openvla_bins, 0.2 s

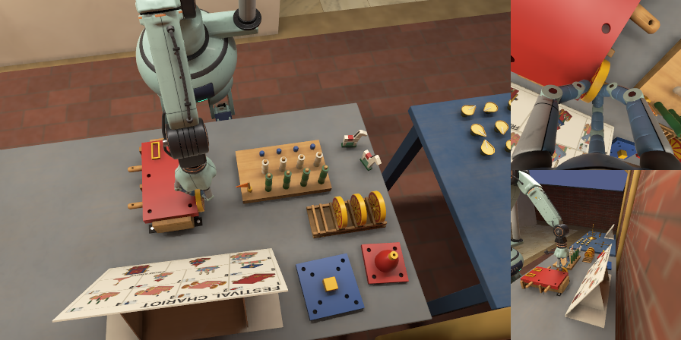R -143 54 960, -4 46 89, 99 -12 10, 7, tips 0 -17 146, 5 7 143, -5 7 144. Base. Camera 968, -1 -46 -89

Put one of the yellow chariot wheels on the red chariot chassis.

128 128 128 128 128 128 12 128 112 135 147 139 139 108 140 139 128 128 128
